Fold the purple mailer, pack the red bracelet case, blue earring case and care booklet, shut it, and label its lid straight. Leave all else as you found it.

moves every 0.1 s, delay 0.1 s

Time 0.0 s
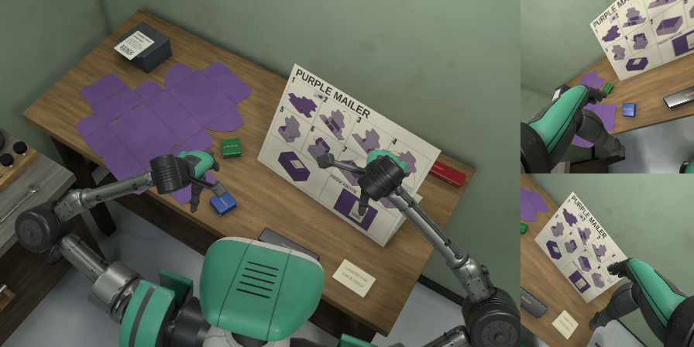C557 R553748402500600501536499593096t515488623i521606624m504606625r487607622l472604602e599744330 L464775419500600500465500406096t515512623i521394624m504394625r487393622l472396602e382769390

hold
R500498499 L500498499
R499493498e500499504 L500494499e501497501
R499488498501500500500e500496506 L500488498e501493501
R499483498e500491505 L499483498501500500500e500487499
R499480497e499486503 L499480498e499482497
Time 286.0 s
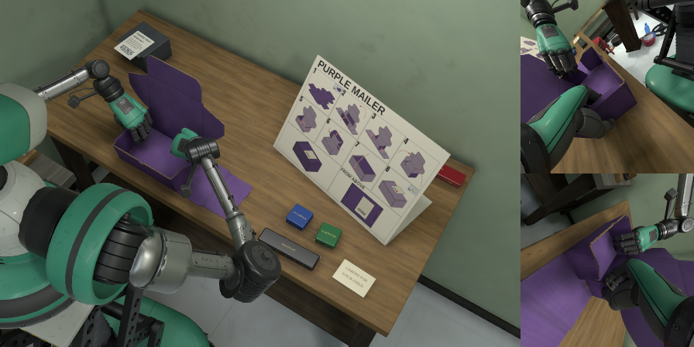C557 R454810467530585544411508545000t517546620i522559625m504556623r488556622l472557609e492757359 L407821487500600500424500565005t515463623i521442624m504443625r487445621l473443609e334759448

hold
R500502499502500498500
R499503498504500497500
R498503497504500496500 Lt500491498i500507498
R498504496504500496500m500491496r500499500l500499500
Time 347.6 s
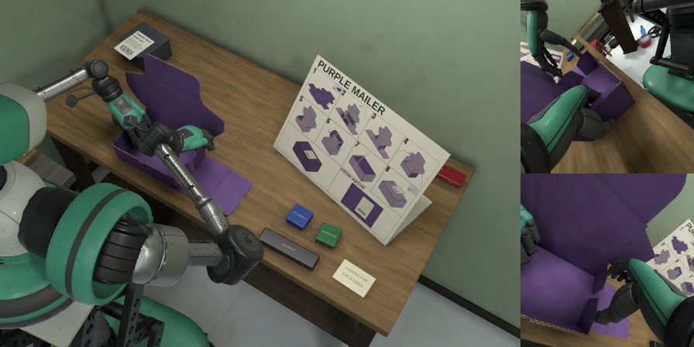C557 R451804462501600501560499580080t514499624i520594625m504594625r487595622l473593608e484762370 L405821487500600500427500568012t515464623i521436624m504438624r487439621l472437609e333759448

L501500499t501500500i500499500m500499501
Rm500501500
Lt500500499i500499500m500499500
hold
Rt501505501i500497500m500497500r501498500l500501500 Lt499500500i500499500
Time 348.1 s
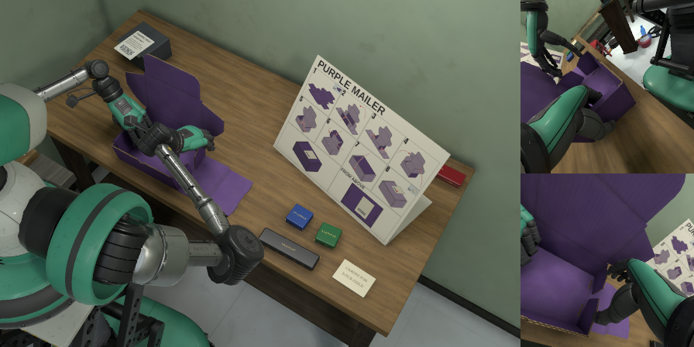C557 R451804462501600501560499580081t514499624i521594625m504595625r487595622l473593608e484762370 L406821487500600500427500568017t515467624i521434625m504437625r487439621l472437609e333759448

Rt501510501i500494500m500496500 Lt500498500i500501500
R500505498t501519501i500489501m500492500r500496500l500499500 Lt501494499i500503500m500501500
R499506498t502532498i499483501m500490500 Lt501492498i500504499m500502499
R499506498499501500500t503541492i499476499m500487499r500496500l500497501 Lt501494498
Rt503529493 Lt500497499i500501499m500501500l500501500
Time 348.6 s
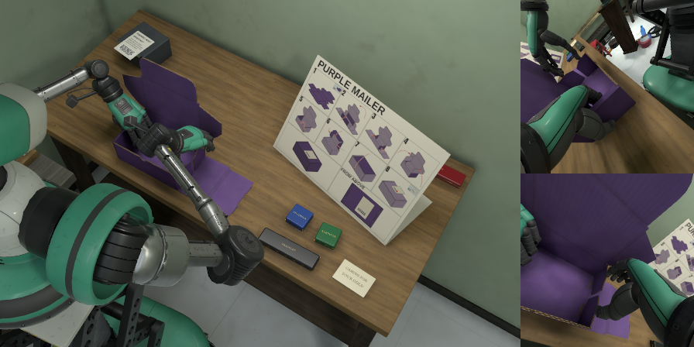C557 R451804462501600502560498580056t515516625i521586626m504586625r487591622l473592608e484762370 L406821487500600500427500568015t515466624i521435625m504437625r487439621l472437609e333759448

R500505498498501501500t501509497i500490498m500496499l500498501 Lt500499500m500500501
Rt499492502i501502500m500501500r500498500 Lt499497500i500503500
R499501499t498477505i501512501m500505501r500498500l500498501 Lt499495499m500501500
Rt498470505i501516502m500507501r500497500l500498500 Lt499497499i500502500
Rt499476503i500512501l500498500
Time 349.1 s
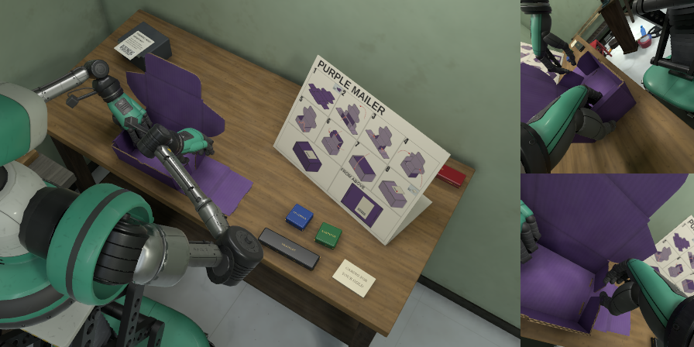C557 R450805461500600500561500579030t516532622i521573625m504580625r488588622l473590609e483763370 L406821486500600500427500568017t516467624i521433625m504436625r487439621l472438609e333759448

Rt499481501 Lt500498500i500501500
Rt500493500 Lt500499500
Rt500499500 Lm500501500
Li500501500m501500500
R500498501t500503500i500499499m500498500r500498500l500497500 Lt499499500
R500487500500498500500t500508500i500497500
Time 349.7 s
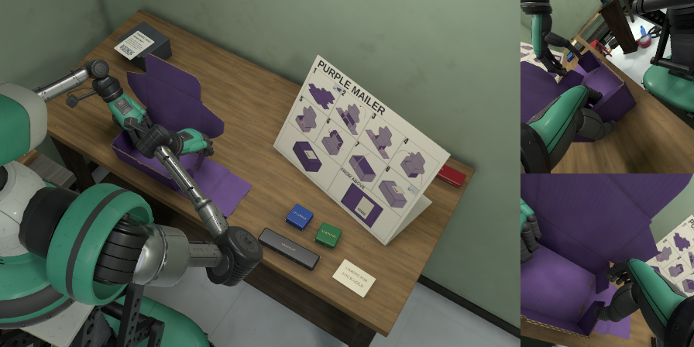C557 R450806461500600500561500579062t515508625i521584626m504585625r488586622l473588609e483763370 L406821487500600500427500568018t515468624i521433626m504436625r487439621l472438609e333759448

R499477499501495500500t501522497i500490499m500494499r500497500l500497500 Lm499501500
R499480498502489500500t502534493i500482498m500490499
R499488498502483500500t502530492i499482497m500488498r500497500l500498500e516488490
R499494499503481500500t499484502i500507501m500501501e517487488
R500496499503481500500t498477505i500509502m500502501r500495500l500495500
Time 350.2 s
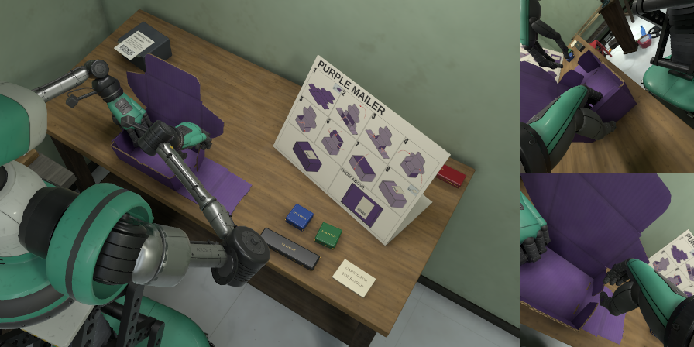C557 R450798460500600502548498588015t517541619i521566623m504574624r488582622l473583609e488760368 L406821487500600500427500568019t515468625i521433626m504436626r487439622l472438609e333759448

R499498498503481500500t498477504i501511501m500505501r500498500l500499500
R499498499503480500500t499493501i500502500m500500501r500498500l500498500 Li500501500
R499499499503480499500i500501500m500501500l499500500
R500499499503481499500i500499500m500499500r500499500l500499500
R500499499503481499500
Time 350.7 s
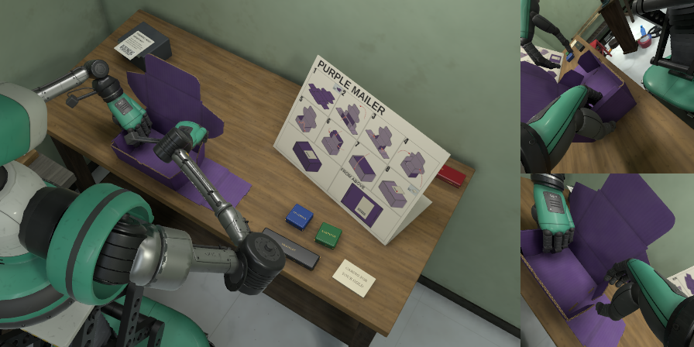C557 R449796460500600508514492599046t515516624i521578625m504577625r488578622l472580609e495754361 L406821487500600500427500568019t515468625i521433626m504436626r487439622l472438609e333759448

R500499500503481498500t500502500i500498500m500498500r500498500l500498500
R500500500502481496500t501506500i500498500m500499500
R500500500502481496500t500502500m500498500r500498500l500498500
R499500500503481495500t501505499i500497500
R500500500503482494500t501511498i500494499m500496499r500498500l500498500
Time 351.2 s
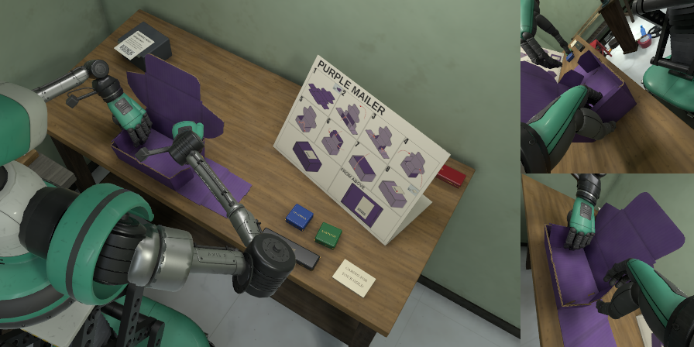C557 R449796460502599513478488597041t515520624i521575625m504576625r488576622l472578609e499748358 L406821487500600500427500568019t515468625i521433626m504436626r487439622l472438609e333759448

R500501500502482493500t500501500i500499500m500499500l500499500
R500501501502483493500t499497501i500500501m500499501r500498500l500498500
R500501501503483492500m500500501l500499500
R500501501503483491500i500499500m500499500r500498500l500498500
R499502501503483491500l500499500
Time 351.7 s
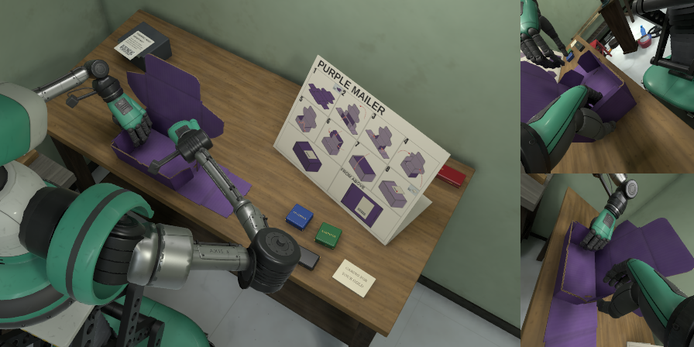C557 R450796460511597520446489584036t515522624i521573626m504573626r488574622l472576609e502744359 L406821487500600500427500568019t515468625i521433626m504436626r487439622l472438609e333759448

R499501501503483491500t500501500i500499500l500498500
R500502501503484490500m500498500l500499500
R500502501503484489500t500502500i500499500r500499500l500498500e502492507
R500502501503484489500t500505499i500497499l500499500
R500502501503484490500t500502500i500498500m500498500r500498500l500498500
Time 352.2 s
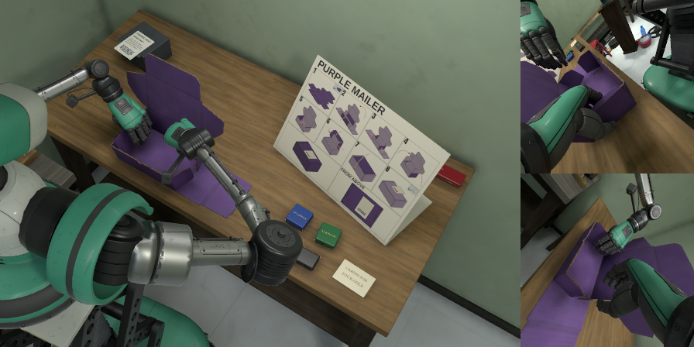C557 R450797461521593530422497563034t515522624i521571626m504571625r488572622l472573609e503740362 L406821487500600500427500568019t515468625i521433626m504436626r487439622l472438609e333759448

R500502501503484490500t500505499i500497499l500499500
R500501501503485490500t500499500i500501500m500499500
R500501501502491494500i500501500
hold
R500500500500499500500
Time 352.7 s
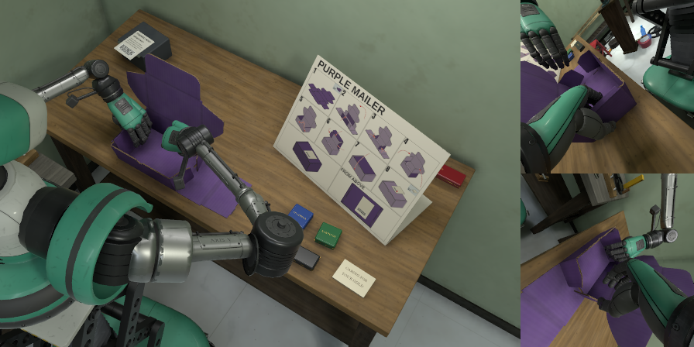C557 R450798462528587541409509541029t515525624i521569625m504569625r488570622l472572609e503738364 L406821487500600500427500568019t515468625i521433626m504436626r487439622l472438609e333759448

hold
hold
hold
Re497508497
Re494517494
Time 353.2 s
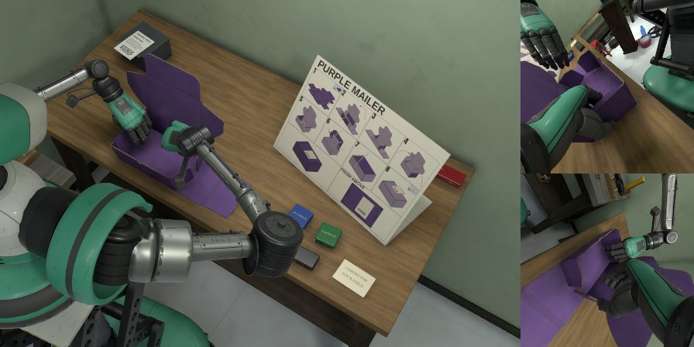C557 R450798462527587542409509540030t515524624i521570625m504569625r488570622l472572609e503738364 L406821487500600500427500568019t515468625i521433626m504436626r487439622l472438609e333759448

Re491522492
Re490522492
Re489521493
Re487522493
Re489518494
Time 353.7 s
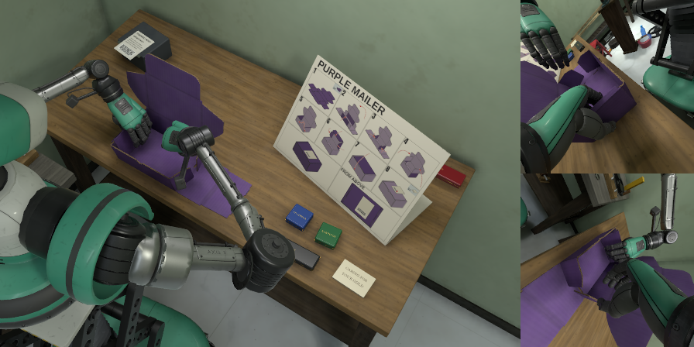C557 R450798462527587542409509540030t515524624i521570625m504569625r488570622l472572609e499748361 L406821487500600500427500568019t515468625i521433626m504436626r487439622l472438609e333759448

hold
hold
hold
hold
R505509502499496498500t500498500i500501500m500502500r500502500l500502500
R509518505497492497500m500501500r500501500l500501500
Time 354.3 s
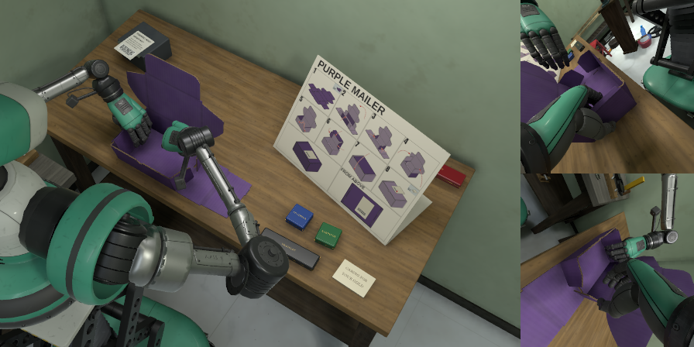C557 R450798462527587542409509540030t515524624i521570625m504569625r488570622l472572609e496753359 L406821487500600500427500568019t515468625i521433626m504436626r487439622l472438609e333759448

R509521508498494498500m500501500l500501500
R507519509499498499500l500499500
R505518508t501505500i500498500m500498500
R504515507t500501500i500499500r500497500l500498500 L500500500
R503509504t500505500i500497500l500497500
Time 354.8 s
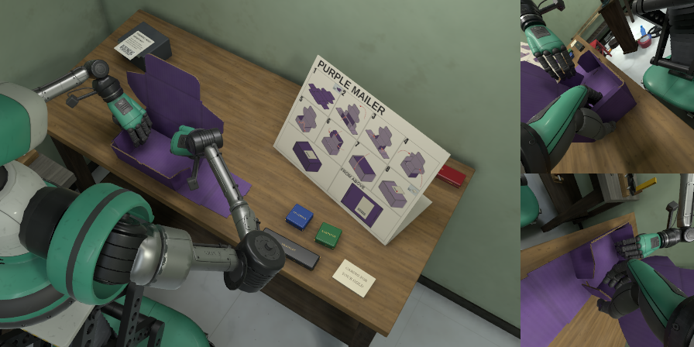C557 R454808466527587541407514533032t515524624i521570625m504570625r488571622l472572609e494754363 L406821487500600500427500568019t515468625i521433626m504436626r487439622l472438609e333759448

Rt501517496i500491498m500495499r500495500l500495500
R500500500501501500500t500503500i500496500m500496500
Rt500504499i500497499m500497499r500495500l500495500
R499500500500501501500t501514495i500492498m500494498
R499500501500501501500t500499501i500498501m500496500r500495500l500496500
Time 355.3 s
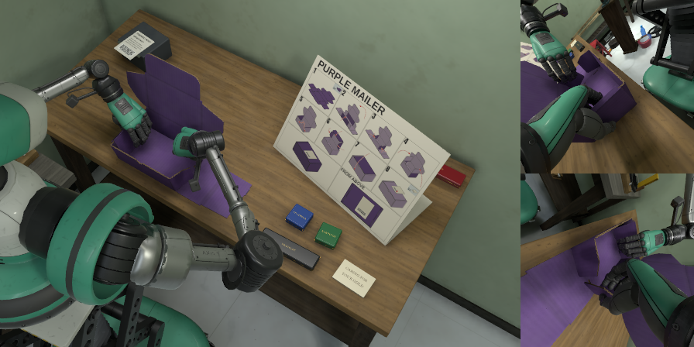C557 R455811467527587542407513534017t515533623i521564624m504565625r488565622l472567609e493755363 L406821487500600500427500568019t515468625i521433626m504436626r487439622l472438609e333759448

Rt500496503
R500499500501501500500t499489504i500506502m500498502r500495500l500495500
R499499500m500496500
R499500500500501501500m500495500r500495500l501495500
R499500500500501501500m500495500r500494500l501495500
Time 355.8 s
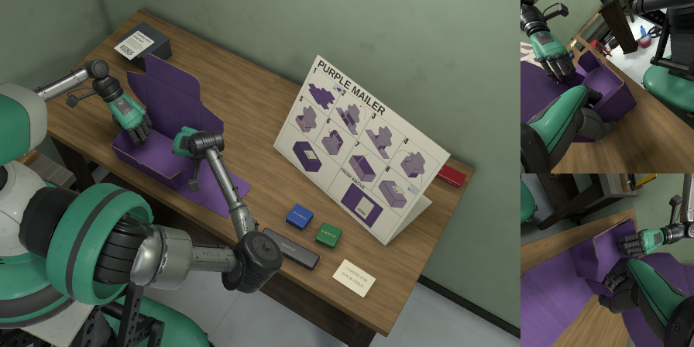C557 R455810467527587542407512535016t515531625i521564626m504559625r488558622l472560609e493755363 L406821487500600500427500568019t515468625i521433626m504436626r487439622l472438609e333759448

Rm500495501r500494500l500495500
R500500500500501500500m500495500l500496500
Rt501510498i500495499m500498499r500501499l500501500
Rt502524492i499487496m500496497l500501500
Rt500505500i500495500m500498500r500499500l500499500
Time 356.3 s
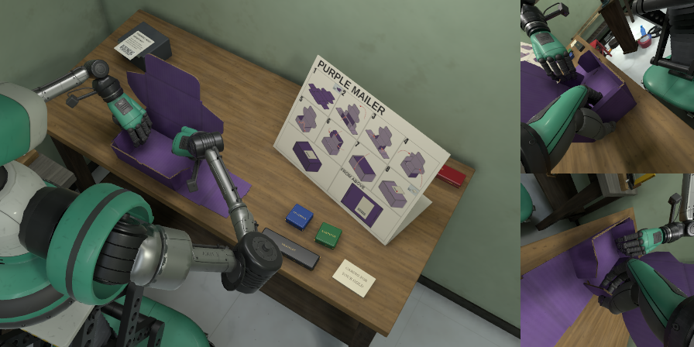C557 R455811467527587541408511537011t515532624i521564626m504552625r488552622l473554609e493756363 L406821487500600500427500568019t515468625i521433626m504436626r487439622l472438609e333759448

Rt500495501i500499501m500500501
Rt500505498i500501500m501497498r500499500l500499500
Rt503525488i500490495m501494496r500501500l500501500
Rt505538479i499482491m501489493
Rt505534480i499483492m501486492r501494497
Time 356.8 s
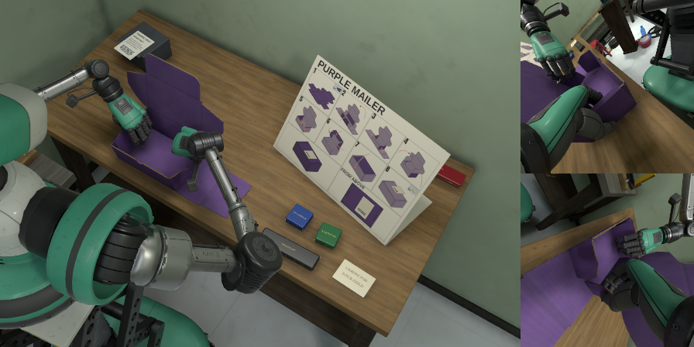C557 R455811467527587541408511537000t516541622i521556624m504554625r488552622l472554609e493756363 L406821487500600500427500568019t515468625i521433626m504436626r487439622l472438609e333759448

Ri500482492m500485492r501491496
Rm499484492r501493496l500499500 Lt501499499
Rt502533480r501495497
Rt500535479i492485493m498487493r501496498
R498502499501501500500 Lt500499500
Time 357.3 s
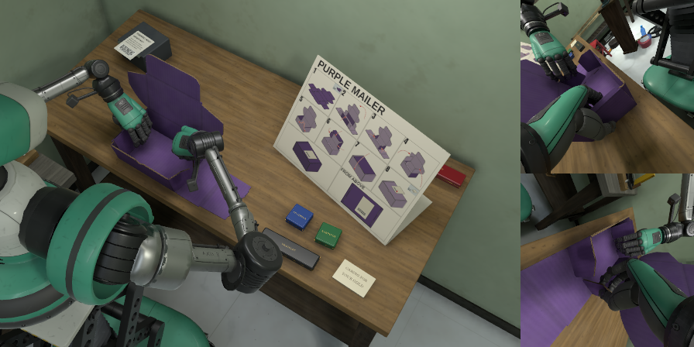C557 R455810468527587542408511537000t520541623i528553623m503551625r488549620l472554609e493756363 L406821487500600500427500568019t515468624i521433626m504436626r487439622l472438609e333759448

R498503499502502500500
R498504499502502499500i495483491
R498504498502502499500
R498505498503502500500
R499505498503502500500t503531481i502481491m504486492
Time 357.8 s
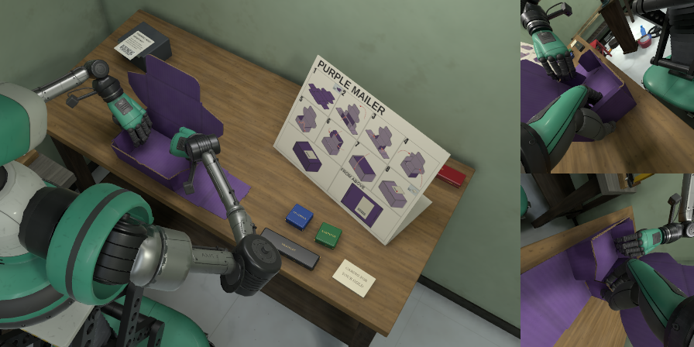C557 R453811467529585544409510539000t517544622i518556624m501552625r488549620l472554609e492757362 L406821487500600500427500568019t515468624i521433626m504436626r487439622l472438609e333759448

R499505497502502499500
R500506498502502499500
R499506498502502500500
R500506498501502500500t500531482i499479490r500497499
hold
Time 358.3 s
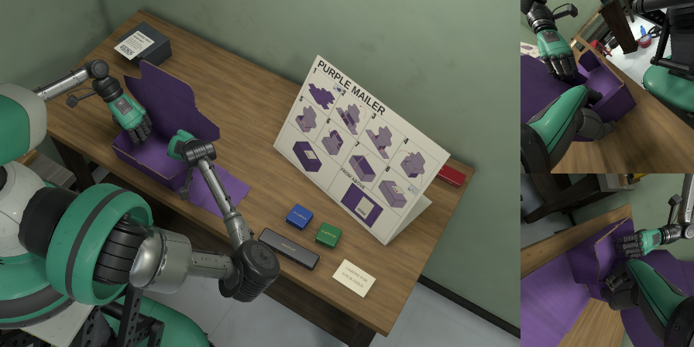C557 R452811467530583547410509542000t518544622i520556624m503552625r489549620l472554609e492758359 L406821487500600500427500568019t515468624i521433626m504436626r487439622l472438609e333759448

R501505499
hold
hold
R501506499
R501507499
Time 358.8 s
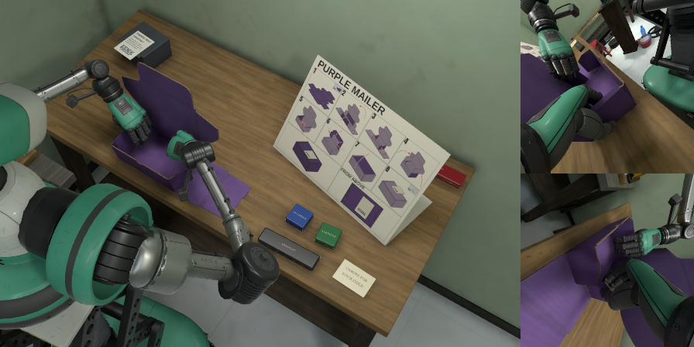C557 R452812467531582548410508543000t518543622i523556624m503551625r488549620l472554609e491758359 L406821487500600500427500568019t515468624i521433626m504436626r487439622l472438609e333759448

hold
R501506499t498531481i497479489
hold
hold
hold
